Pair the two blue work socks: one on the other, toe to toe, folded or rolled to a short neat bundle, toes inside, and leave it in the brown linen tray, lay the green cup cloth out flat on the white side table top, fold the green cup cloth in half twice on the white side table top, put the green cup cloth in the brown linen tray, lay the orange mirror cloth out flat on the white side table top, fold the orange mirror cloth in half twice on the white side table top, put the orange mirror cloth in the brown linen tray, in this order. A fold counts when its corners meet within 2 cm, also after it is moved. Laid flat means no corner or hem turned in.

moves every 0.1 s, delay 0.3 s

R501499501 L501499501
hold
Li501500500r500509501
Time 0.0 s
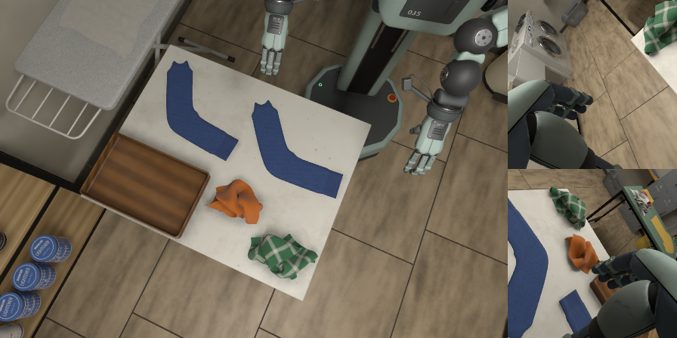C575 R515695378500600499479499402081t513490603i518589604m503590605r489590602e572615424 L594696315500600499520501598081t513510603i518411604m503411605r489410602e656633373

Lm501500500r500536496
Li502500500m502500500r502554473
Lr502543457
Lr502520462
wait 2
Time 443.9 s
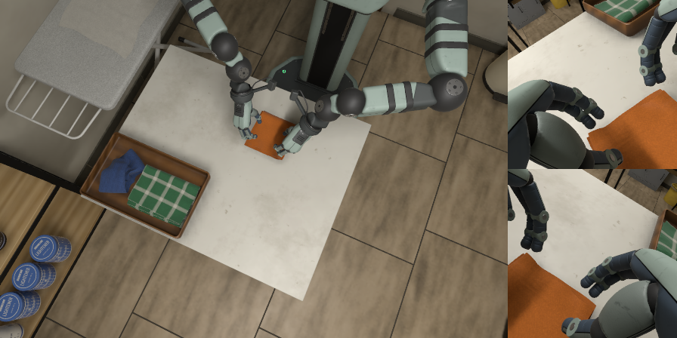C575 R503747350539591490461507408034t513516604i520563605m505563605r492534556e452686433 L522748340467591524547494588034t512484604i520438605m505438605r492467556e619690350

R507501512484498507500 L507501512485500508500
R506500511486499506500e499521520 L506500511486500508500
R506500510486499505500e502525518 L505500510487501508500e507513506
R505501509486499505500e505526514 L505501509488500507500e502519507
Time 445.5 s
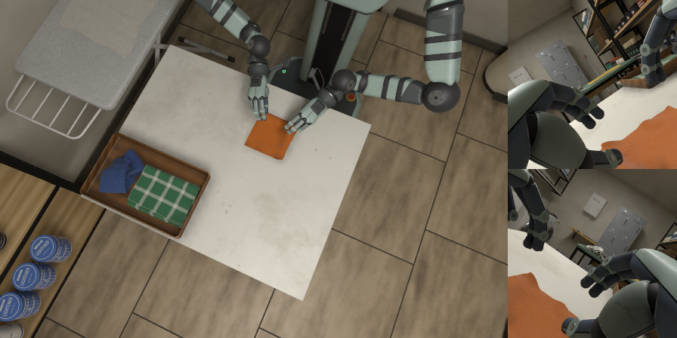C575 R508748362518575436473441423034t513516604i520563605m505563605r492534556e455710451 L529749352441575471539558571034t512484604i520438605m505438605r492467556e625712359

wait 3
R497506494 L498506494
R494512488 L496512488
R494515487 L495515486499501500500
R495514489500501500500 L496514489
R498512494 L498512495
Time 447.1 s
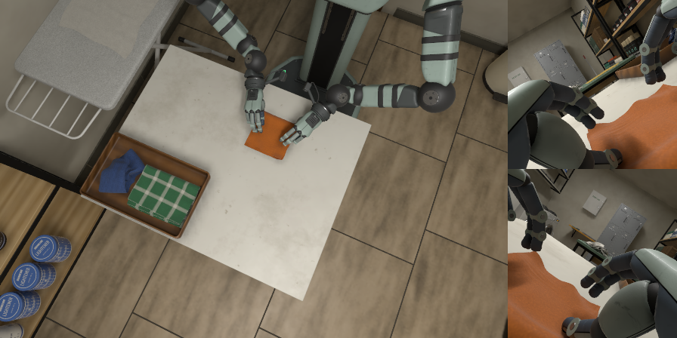C575 R505759356517575436473441424033t513517604i520563605m505563605r492534556e457713447 L526760346440575471540559570034t512484604i520438605m505438605r492467556e623713360

R505501511t499498500 L506501511
R508501517e502507509 L509501517
R510501521t499496501 L510500520
R510500522t499495501 L510500522
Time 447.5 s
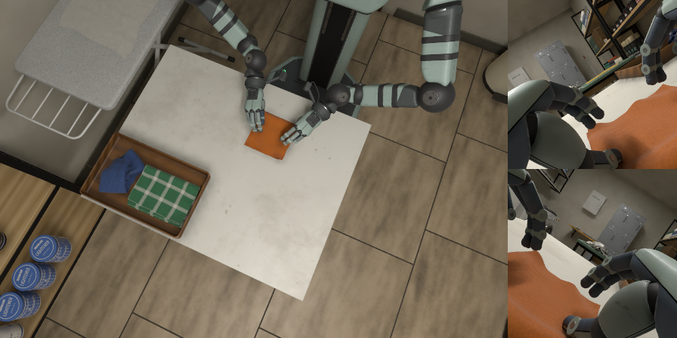C575 R506759358517575436473441424031t513519604i520563605m505563605r492534556e457713448 L527760348440575471540559570033t512484604i520438605m505438605r492467556e623714360

R510500522t498494501 L510500522e507515512
R511500522 L510500521e511518516
R511500522t498494500 L510499521e512518518
R511501522t499493500 L510499522t500502500e511518519
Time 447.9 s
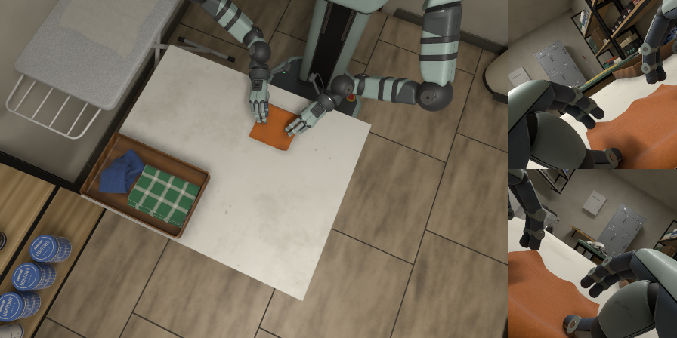C575 R510760366517575436472441424032t513518604i520563605m505563605r492534556e458716452 L531760356440575471540559570033t513483604i520438605m505438605r492467556e625719364

R511501522 L511500522e512517520
R511501522 L511500521t500501500e512516520
R511500522t499493501e506510515 L510499521e511515521
R511500522e507511520 L510499521e511515523
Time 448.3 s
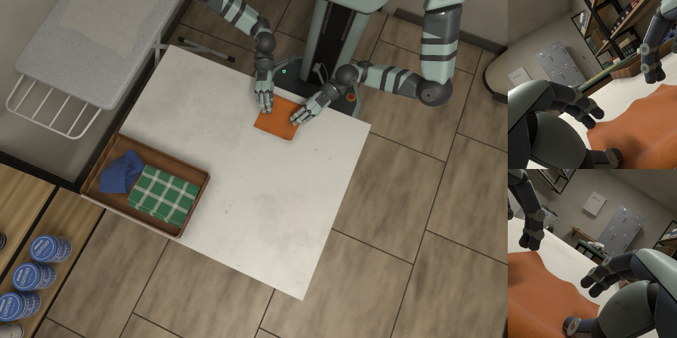C575 R514760375517575436472441424032t513518604i520563605m505563605r492534556e460720456 L535760365440575471540559570033t513484604i520438605m505438605r492467556e630726372

R510499521t499493501e507510522 L510498521e511513523
R508492517e505506520 L508491516e511510520
R506483511e502502515 L505482510500500500500e509507516
R505477510t500498500e502501516 L504477510e509508519
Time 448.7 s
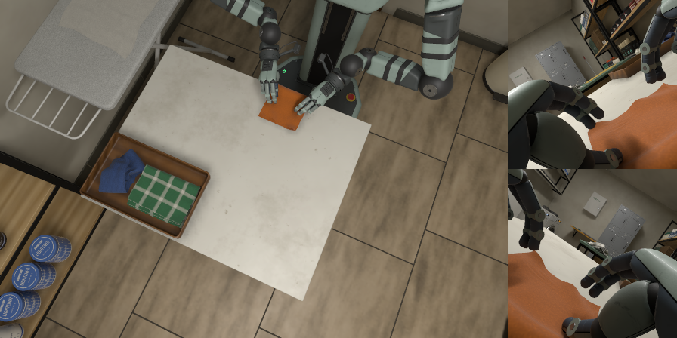C575 R518759383517575436472441424034t513516605i520563605m505563605r492534556e463724463 L539760374440575471540559570034t513484604i520438605m505438605r492467556e635732381

R507477513t501503500e505503521 L506477513e510510525
R509484519t501505499e509506526 L509484519e512511531
R511493524e512507530 L512493524e513511534
R512498526499499500500e513506531 L512499527e503507519
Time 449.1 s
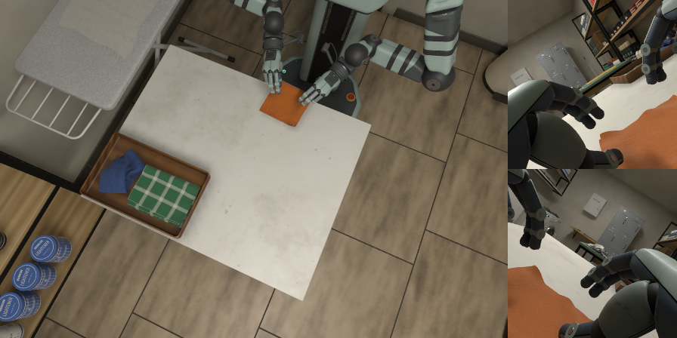C575 R520751388517575436472442424038t512512605i520563605m505563605r492534556e464725471 L541752379440575471540559570034t513484604i520438605m505438605r492467556e640736389

R513506527495499502500t500501500e514504532 L512507527496499502500e501504511
R512515526490500504500e515504526 L512515525491499505500e509502519
R510521522487500504500e514505516 L510520521488500507500e515501526
R507520514487500504500e513506510 L507521514488500507500e512501523
